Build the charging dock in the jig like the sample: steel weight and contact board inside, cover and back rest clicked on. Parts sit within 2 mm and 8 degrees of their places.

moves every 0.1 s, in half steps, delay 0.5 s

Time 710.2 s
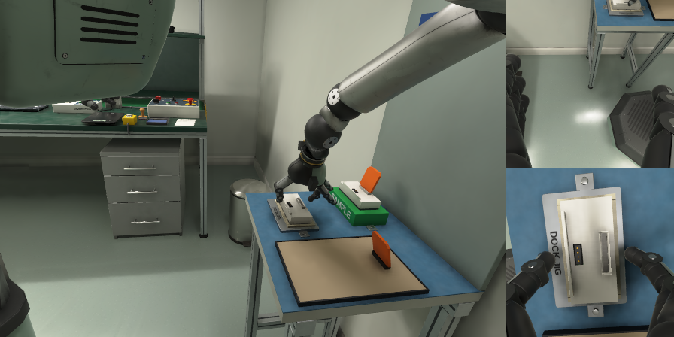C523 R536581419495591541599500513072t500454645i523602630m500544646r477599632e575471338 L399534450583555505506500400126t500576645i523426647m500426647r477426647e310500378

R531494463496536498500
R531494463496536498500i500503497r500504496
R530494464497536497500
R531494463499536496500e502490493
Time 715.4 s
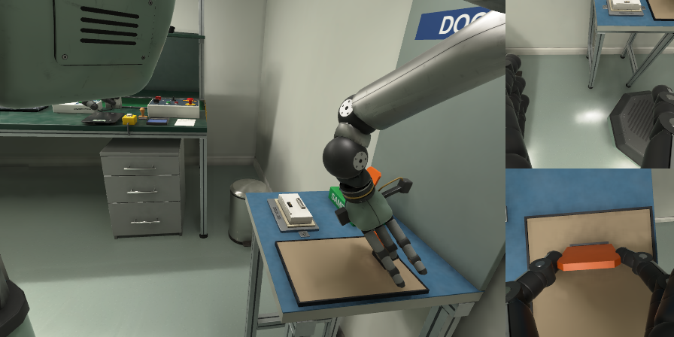C523 R574585374552585509516501401051t500464645i523595636m500533646r477598632e577477325 L399534450583555505506500400126t500576645i523426647m500426647r477426647e310500378

Ri500493504r500493504
R500492497r500493504
R500484497i500495502r500493504
R499468499503502500500
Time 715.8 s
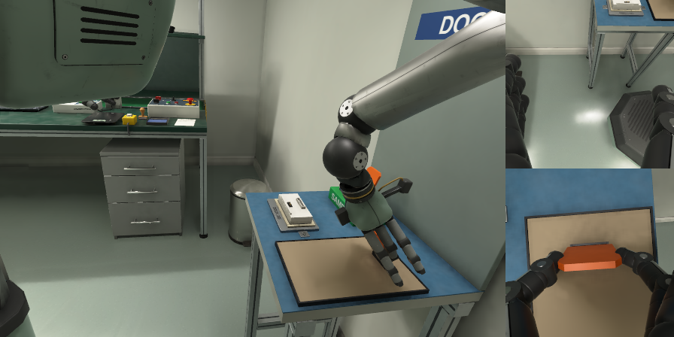C523 R574585374552585509516501401051t500465644i523590639m500533646r477591638e577477325 L399534450583555505506500400126t500576645i523426647m500426647r477426647e310500378

R497452503506506500500i500496502r500496502
R496448507511514503500
R493458510518522502500
R491474511523526504500
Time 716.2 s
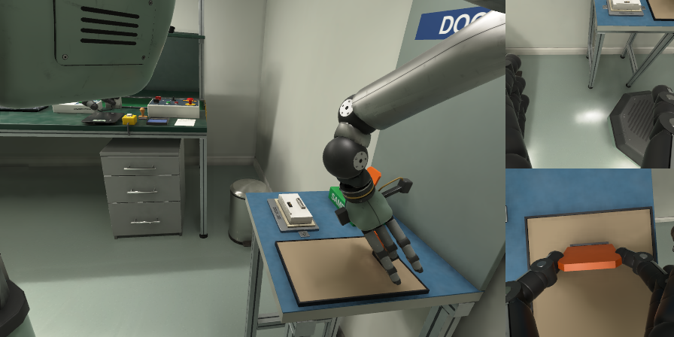C523 R574584374552585509516501401051t500465644i523583643m500533646r477583643e577476324 L399534450583555505506500400126t500576645i523426647m500426647r477426647e310500378

R490486512524526505500
R490492512525528507500
R488496514524528508500
R488500514524526508500
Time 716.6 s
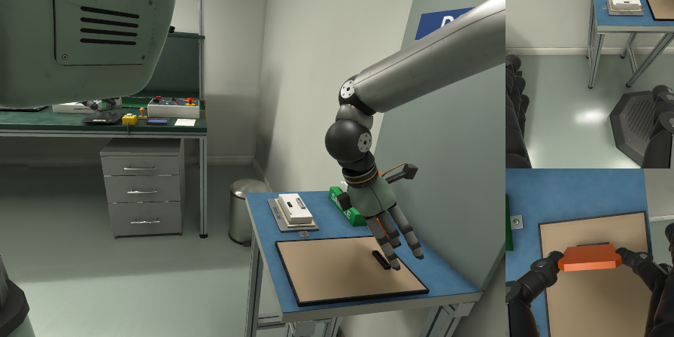C523 R573575375552585511509508401051t500465644i523579645m500533646r477579645e577473322 L399534450583555505506500400126t500576645i523426647m500426647r477426647e310500378

R488500514525526509500
R488498514527526508500
R488498514525526509500
R487500515527526511500
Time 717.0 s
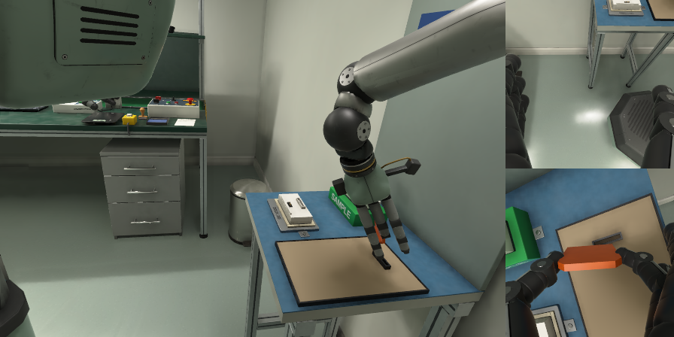C523 R571572379551585516488526404051t500465644i523578645m500533646r477578645e577473320 L399534450583555505506500400126t500576645i523426647m500426647r477426647e310500378

R485500516527524511500e500502486
R485498516525524512500e500500489
R485498516525524515500e499498484
R485498516523524516500e501500483
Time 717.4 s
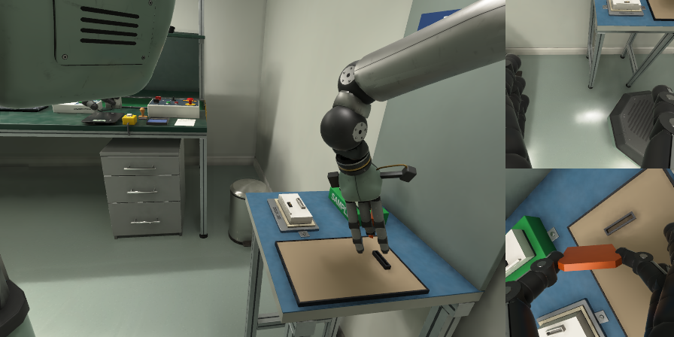C523 R568572382549584522468541415051t500465644i523578645m500533646r477578645e577474318 L399534450583555505506500400126t500576645i523426647m500426647r477426647e310500378

R485498519523524516500
R485500519522524518500
R485498519519524520500
R487496521518524522500
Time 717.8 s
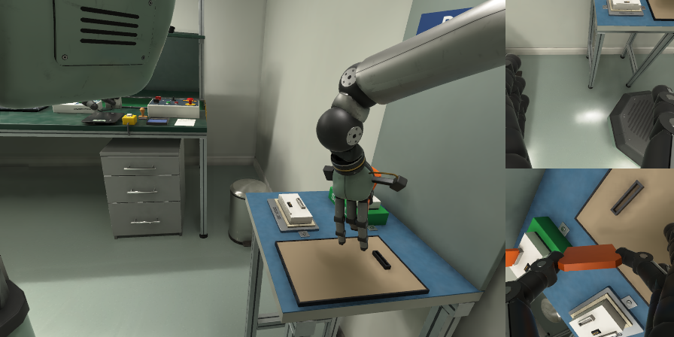C523 R565572386546584529448552432051t500465644i523578645m500533646r477578645e577474315 L399534450583555505506500400126t500576645i523426647m500426647r477426647e310500378

R487498518515524522500
R487498518513526523500
R487498518511526523500
R488498517511526523500
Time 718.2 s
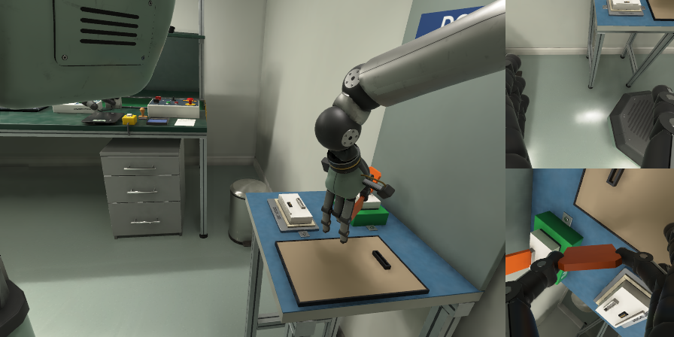C523 R562572391541584535431554452051t500465644i523578645m500533646r477578645e577475313 L399534450583555505506500400126t500576645i523426647m500426647r477426647e310500378

R490498515508528523500
R490498515508530523500
R488498517506530521500
R490498515505530523500
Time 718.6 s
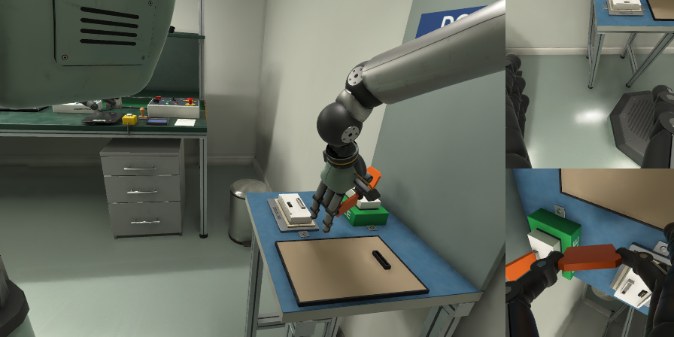C523 R559572395533587537415544472051t500465644i523578645m500533646r477578645e577476314 L399534450583555505506500400126t500576645i523426647m500426647r477426647e310500378

R491498514502530523500
R491498514502528523500
R490498515502528523500e501496516
R490498515501530521500e501496521
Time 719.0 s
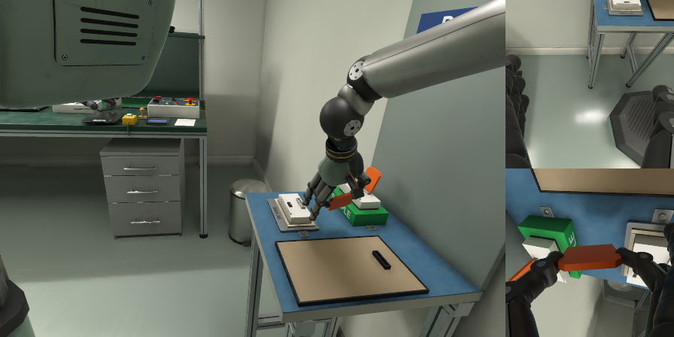C523 R557572399526590536405530494051t500465644i523578645m500533646r477578645e577476316 L399534450583555505506500400126t500576645i523426647m500426647r477426647e310500378

R491496514498530521500
R490496515496530523500
R492498515495530524500
R492498515494528522500
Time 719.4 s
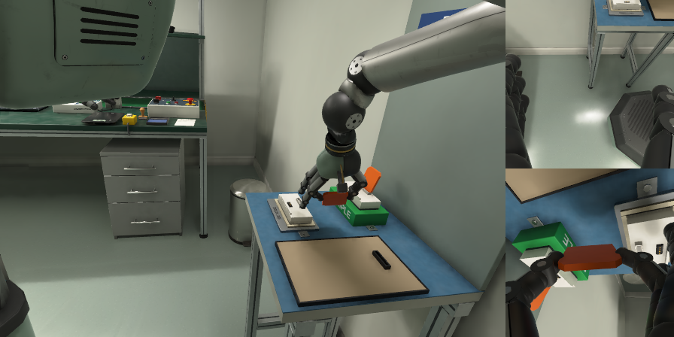C523 R554572403518593533402513516051t500465644i523578645m500533646r477578645e577476319 L399534450583555505506500400126t500576645i523426647m500426647r477426647e310500378

R491498514494528522500
R490498515491528522500
R491498517489528524500
R491498517489526524500
